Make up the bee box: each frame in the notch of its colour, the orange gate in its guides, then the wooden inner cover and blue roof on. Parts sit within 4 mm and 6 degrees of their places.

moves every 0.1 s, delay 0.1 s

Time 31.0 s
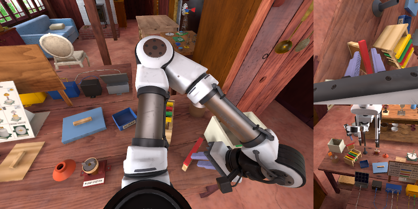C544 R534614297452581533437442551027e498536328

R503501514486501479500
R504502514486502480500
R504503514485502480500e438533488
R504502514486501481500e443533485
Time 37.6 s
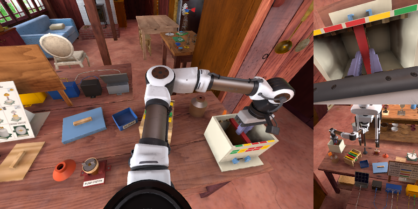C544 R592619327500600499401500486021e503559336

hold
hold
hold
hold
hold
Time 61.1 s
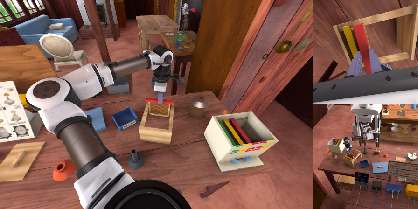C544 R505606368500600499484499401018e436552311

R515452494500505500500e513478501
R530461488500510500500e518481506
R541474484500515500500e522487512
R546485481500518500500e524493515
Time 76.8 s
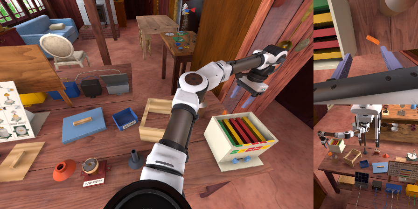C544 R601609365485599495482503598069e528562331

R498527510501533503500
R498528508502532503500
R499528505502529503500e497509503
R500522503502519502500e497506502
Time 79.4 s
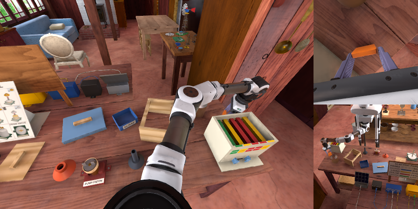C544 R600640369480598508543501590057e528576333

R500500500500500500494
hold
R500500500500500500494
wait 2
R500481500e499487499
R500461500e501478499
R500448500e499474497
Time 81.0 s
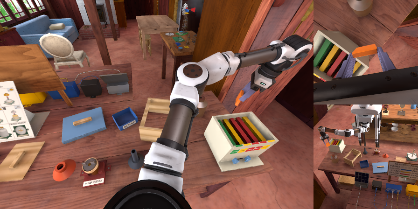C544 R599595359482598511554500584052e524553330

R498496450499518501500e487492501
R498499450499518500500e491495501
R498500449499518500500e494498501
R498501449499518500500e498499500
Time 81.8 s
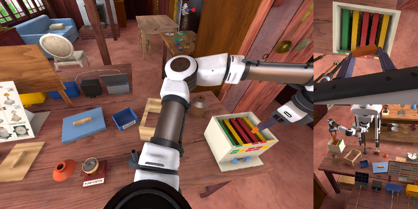C544 R597593316490598520590500545052e518549331

R498523457500518500500e510511501
R498534470500516500500e507516503
R498542487499512500500e502520505
R498548506499507500500e495525508
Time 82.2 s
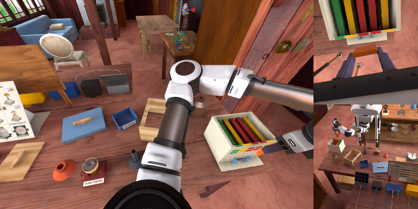C544 R596603299495597522598500520052e522553331

R497548520e489526509
R497537520500500500500e489519507
R498523513
R499511506
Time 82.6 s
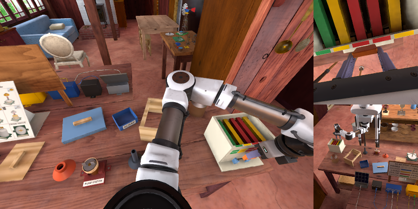C544 R595622303496598521599501514052e519563334

hold
hold
hold
R500505502
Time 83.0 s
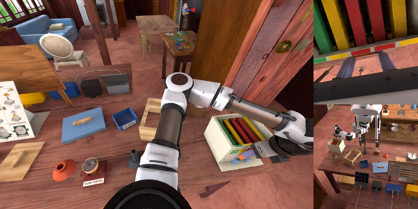C544 R595625305496598521599501514052e518564335

R499511503
R499514503
R500514501
R500514500
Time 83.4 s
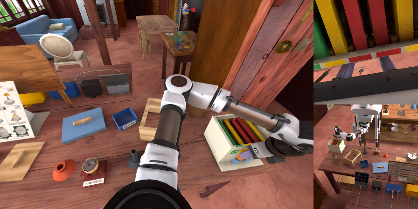C544 R594629306496598521599501514052e518566335

R500514500
R500513500
R500511500500500500511
R500506500
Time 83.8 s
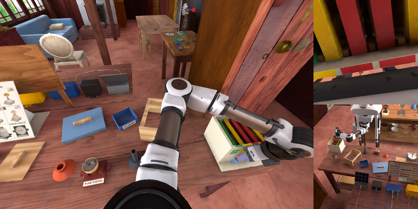C544 R594635306496598521599501514052e518570336

hold
hold
hold
hold
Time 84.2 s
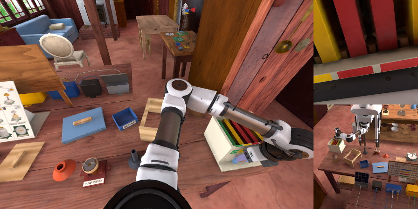C544 R594636306496598521599501514063e518571336

hold
hold
hold
hold
R501490495e502492499
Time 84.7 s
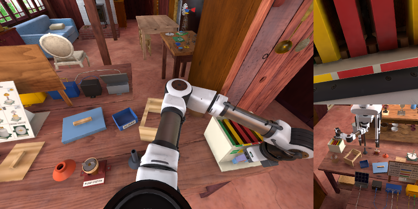C544 R594636306496598521599501514063e518571336

R502479489e504486498
R502466485e507482496
R502457483500500500494e507479495
R502450486e506476494
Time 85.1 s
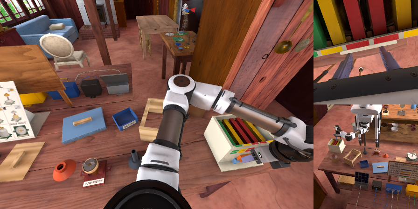C544 R595626301497598521599500514063e520566335

R500449491e502475494
R488453505499498500500e486477498
R474461519499496500494
R463474528499492500500e455487505
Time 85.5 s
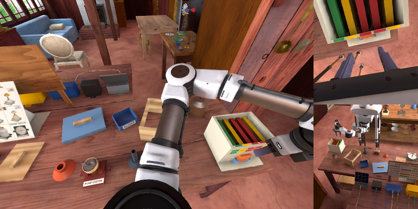C544 R592605301497598521599500516051e519556333

R457486531499487500494e446480500
R454493532499483500500e443484498
R451497531499481500494e444494497
R450500529499481500500e445502496
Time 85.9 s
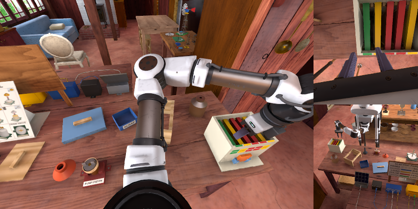C544 R573598314493598518593500535039e496549334

R450500528499481500500e446504493
R450500526499480500500e447506490
R449500525499480500500e448505486
R448500523499481500500e448506482
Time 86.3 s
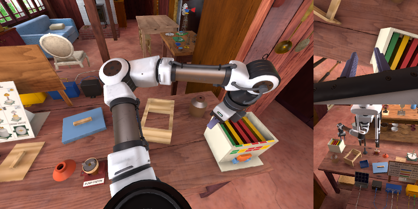C544 R551599325489598514579500561039e472550331

R447500522499481500497e449502477
R446500520499481499500e450491468
R446500518499480499500e453490465
R446500517499480499500e458499467
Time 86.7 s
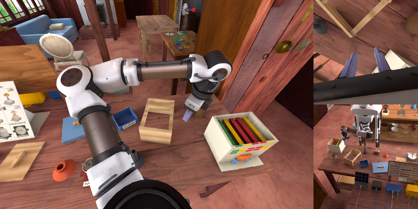C544 R528598335487599509558500581039e450550321

R445500516499481499500e461505467
R445500514500481500500e464505466
R445500512500481500500e468506466
R444500511500481499500e471505464
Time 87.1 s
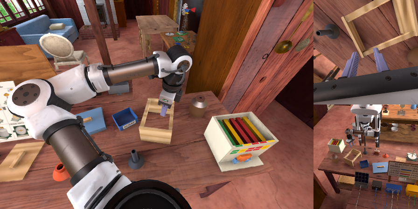C544 R504598341487599504532500595036e432551306

R443500510500481499500e475492458
R443500508500481499500e479489458
R444499506500480499500e482497463
R444500504500480499500e484504467
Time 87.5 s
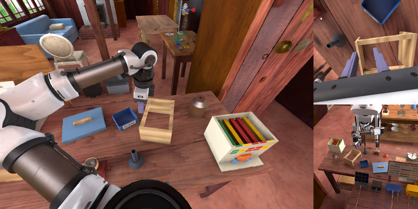C544 R480598345489599500503500600036e420550289

R444501503500481499500e486505469
R443500502500481499500e488505470
R443500500500481499500e490504471
R444500498500481499500e492504474
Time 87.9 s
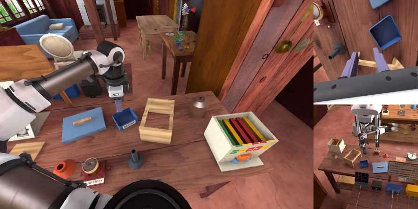C544 R455598347491600497474501597036e413552275

R444500496501481500500e493504475
R444500495501480500500e494504476
R444500494501480499500e496502479
R444500492501481499500e497502481
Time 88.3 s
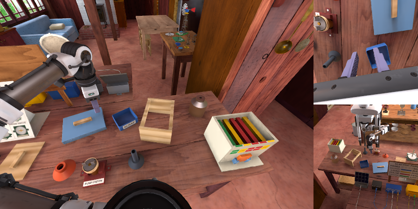C544 R431599345494600495447501585036e410554264

R444500490501481500500e497503482
R444500489501481500500e498502484
R445500487501481499500e498503487
R446500485501481500500e499502487
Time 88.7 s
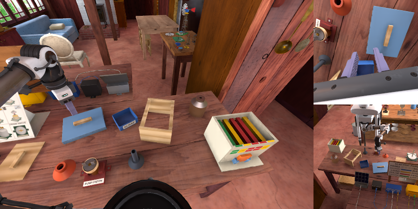C544 R407599341497600495425501566036e409555256

R446500484501481500500e499502490
R446499483501481500500e499503493
R447499481501480500500e500501493
R447500478501480500500e500501494
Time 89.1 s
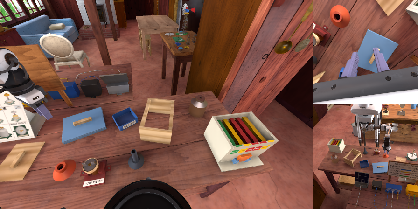C544 R383599334500600496409501542036e408557252

R448500477502481500500e499503497
R449500476502481501500e499503499
R450502475501481501500e500502502
R451504473501482500500e500502505
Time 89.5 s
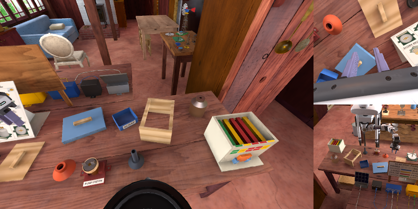C544 R361599323501600499401501513036e408558251

R453509472501485500500e499505507
R459520474501489501500
R467533479500493501500
R481545488
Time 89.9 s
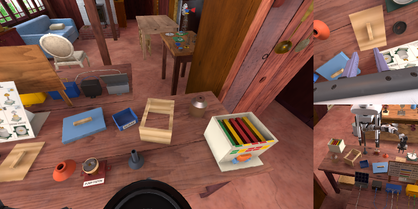C544 R342605312501600500400501493036e407561253

R494554497
R500555500
R501550500
R500537500
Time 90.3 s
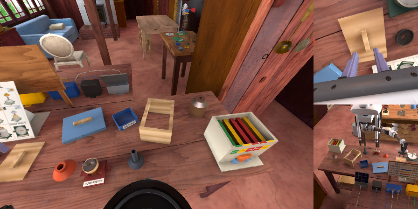C544 R339628310501600500400501491036e406572252

R500523501
R500510501
hold
R500500500
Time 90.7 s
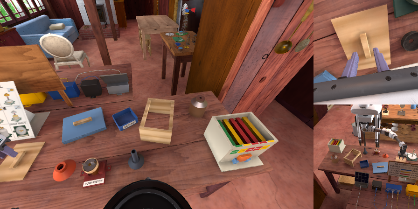C544 R339636310501600500400501491036e405579251

hold
R500502500
R500509500
R500517500
R500521501e501508500
R500521501e501506500
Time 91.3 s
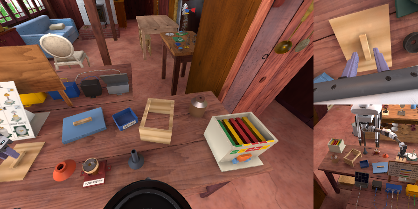C544 R339640310501600500400501491036e405581251

R500517500
R500511500
R500505500
hold
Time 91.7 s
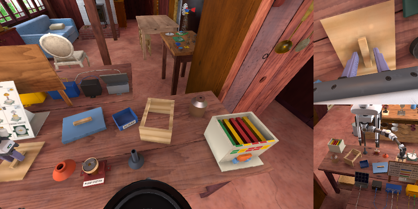C544 R339647310501600500400501491036e406583252

hold
R500500500500500500494
hold
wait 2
R500500500500500500494
